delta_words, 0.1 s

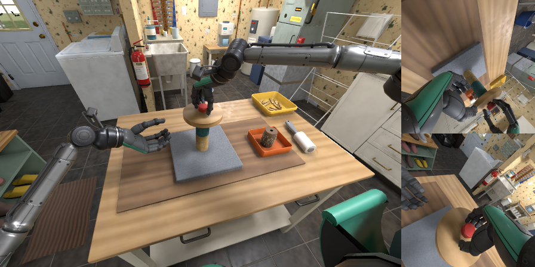R 11 303 477, 2 100 -1, -62 2 78, 46, tips 15 16 124, 21 77 125, 4 78 125, -13 77 121, -28 80 109. L -123 333 402, 86 -13 49, -3 -98 -20, 42, tips 15 -18 124, 21 -75 125, 4 -75 125, -13 -76 122, -27 -77 109. Base. Head -19 40. Camera 554, 1 67 74, 100 -1 0

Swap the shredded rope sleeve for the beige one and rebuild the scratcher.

R right 1 away 2 ccw 21 tipleft 1t500500500i500500500m500501500r500500500l500500500 L right 0t500500500i500500500m500500500r500500500l500500500 B500500500 E500500
